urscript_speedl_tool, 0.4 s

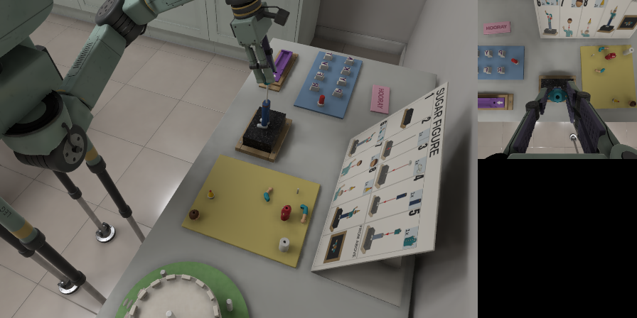R 60 519 669, 31 94 -13, -40 0 -92, 32. Base. Camera 758, -1 79 61, 100 2 0

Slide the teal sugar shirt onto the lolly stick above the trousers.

speedl(in_tool([-0.006, 0.001, 0.024, 0.00, 0.00, 0.00]), a=5)
rq_move(255)
set_base([0.000, 0.000, 0.000])
